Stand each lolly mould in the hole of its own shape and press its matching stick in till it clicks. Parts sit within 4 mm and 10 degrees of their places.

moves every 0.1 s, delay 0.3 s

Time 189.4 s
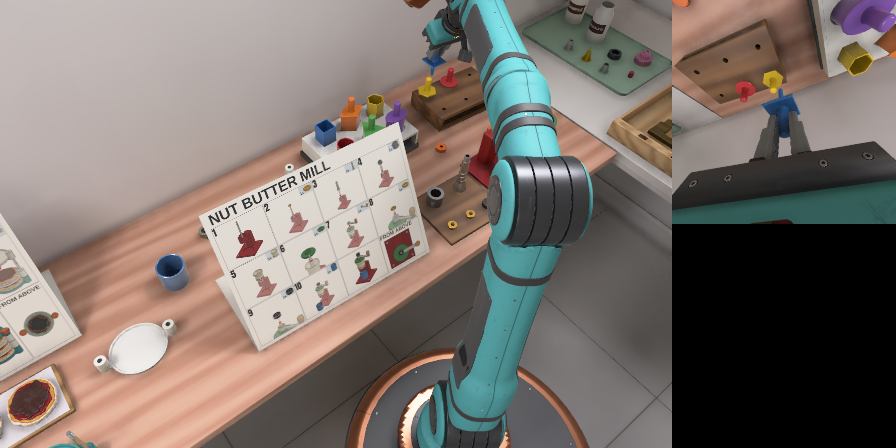C552 R557700531481589541410501456015

R444494459500498501500
R443495461500498500500
R442497463500498500500
R441499466500498500500
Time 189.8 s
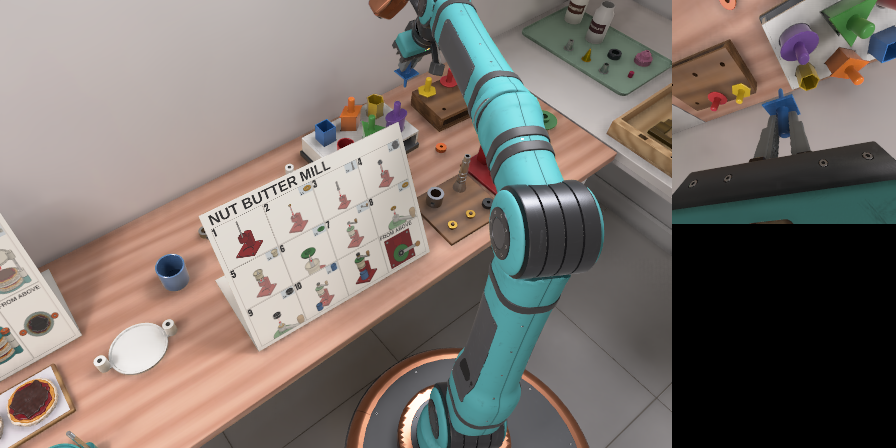C552 R539698517480589541411501454015

R439503469
R438505473500498500500
R441507478
R447509484
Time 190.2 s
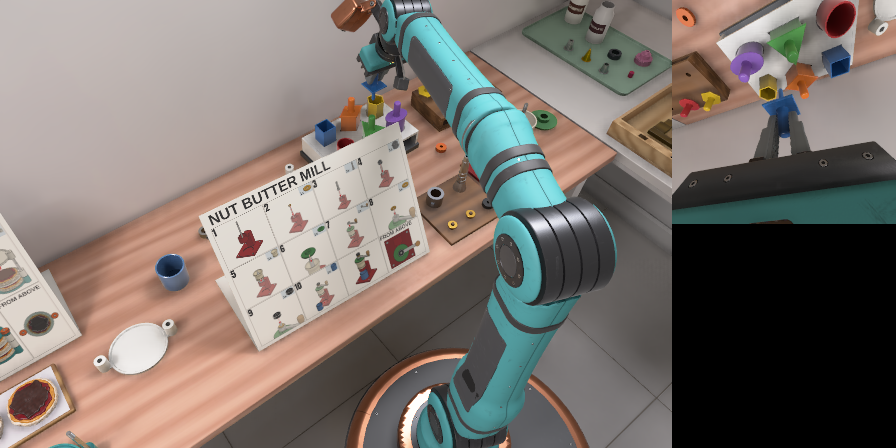C552 R520698505480589540412502452015

R459510490500499501500
R471511494
R484511496
R493512498
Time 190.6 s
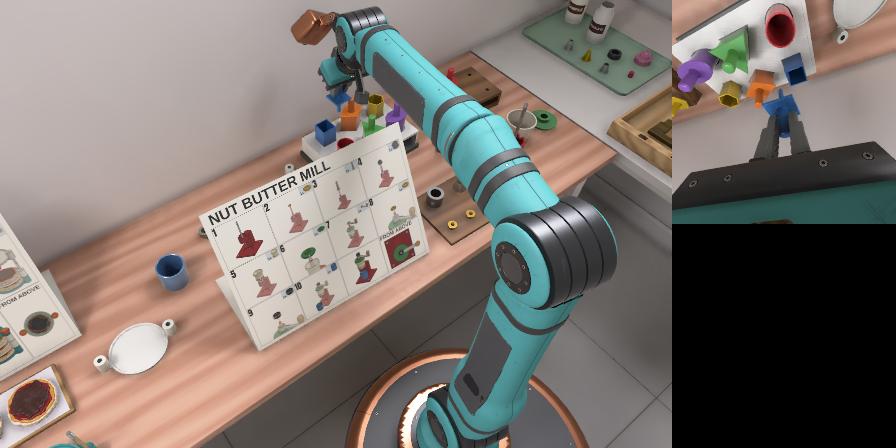C552 R500701498480589540413502451015

R499511499
R501509499
R501505499
hold
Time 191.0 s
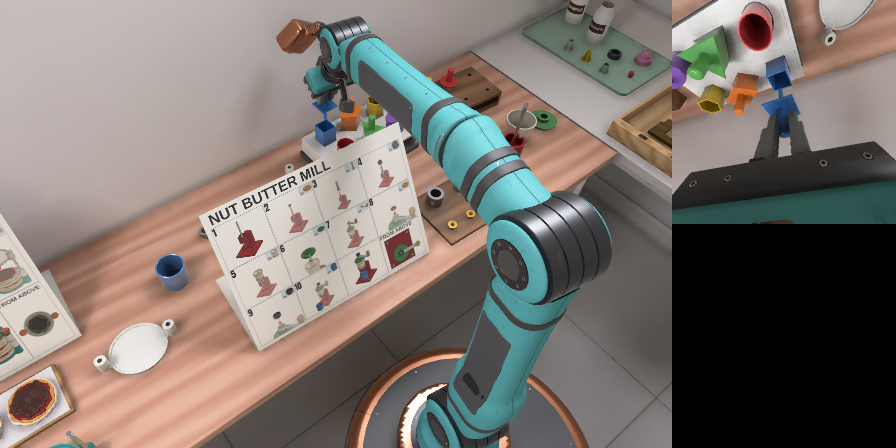C552 R494705496479589540413502450015

hold
R500499499
hold
R500501499
R500511499500501500500
R500522499499501500500
R500528499
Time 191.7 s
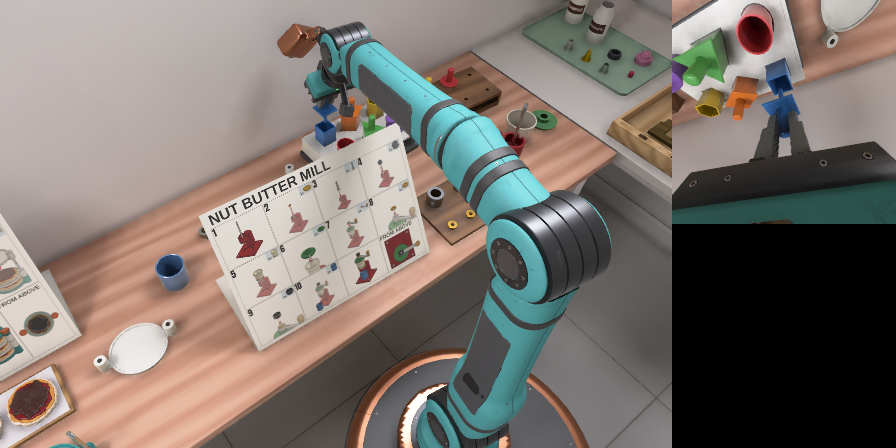C552 R494707496479589540413502450015

R500527499
R501520499
R501515499
R501511499
